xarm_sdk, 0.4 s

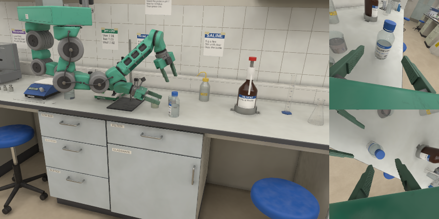R 481 -441 233, 38 -15 -91, 92 0 38, 56. L 436 -385 99, 65 -69 -32, -72 -69 0, 104. Base. Camera -498 -1484 563, 63 70 -34, 75 -66 3
right.set_servo_cartesian([480.8, -441.5, 233.3, 157.4, 8.2, 86.8])
right.set_gripper_position(459)
left.set_servo_cartesian([436.3, -385.4, 99.4, 179.9, -71.4, -46.2])
left.set_gripper_position(848)
base.move(0.0, 0.0, 0.0)

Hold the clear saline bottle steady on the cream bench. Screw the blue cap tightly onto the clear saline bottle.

right.set_servo_cartesian([482.5, -441.8, 233.9, 157.4, 8.4, 86.8])
left.set_servo_cartesian([438.2, -386.7, 100.1, 180.0, -71.6, -46.2])
base.move(0.0, -0.1, 0.0)
